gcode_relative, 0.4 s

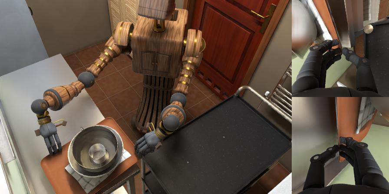R 834 -393 88, 59 40 -70, 44 56 70, 0, tips 0 -11 143, 23 4 145, 0 3 146, -23 3 145. L 765 28 89, 40 -55 -73, -29 69 -67, 0, tips 0 13 144, 23 -12 147, 0 -4 146, -23 -3 143. Camera 1288 154 1180, -62 -12 -77, -19 98 0

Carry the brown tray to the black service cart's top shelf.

T1 G91 G1 X-35.9 Y37.7 Z5.1 A0.3 B-1.6 C-5.5 S0.0
T2 G91 G1 X4.6 Y41.9 Z5.1 A0.4 B-2.3 C-5.8 S0.0
